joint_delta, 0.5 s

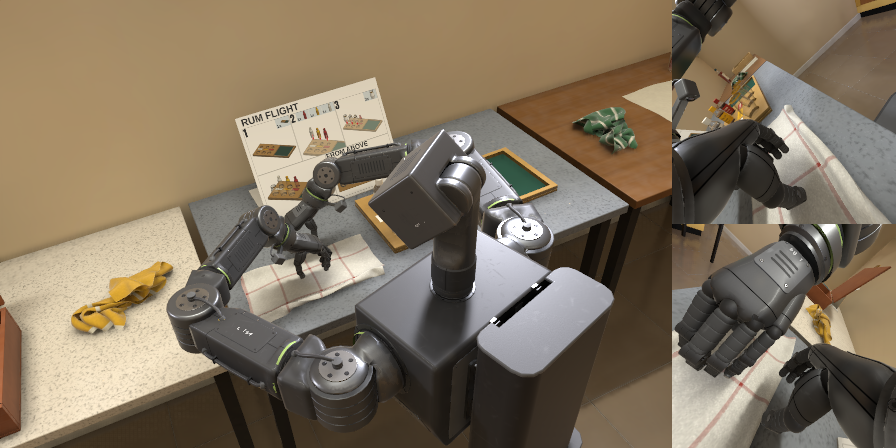R joints 93 31 -104 76 119 -48 -41, 593 -70 51, 0 1 -100, 28 96 1, 46, tips 13 10 105, 18 69 105, 3 68 105, -11 69 102, -23 71 92. L joints 86 21 -93 81 117 -61 -55, 501 -37 50, -1 -1 -100, 27 96 -2, 46, tips 13 -10 105, 17 -68 106, 3 -69 105, -11 -69 103, -23 -71 92. Torso joints 636. Base. Camera -339 480 991, 63 -45 -64, -64 -77 -9

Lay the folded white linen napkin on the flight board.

R489496504489504498481499t500500500i500500500m500500500r500500500l500500500 L493494499495496503495501t500500500i500500500m500500500r500500500l500500500 B500500500
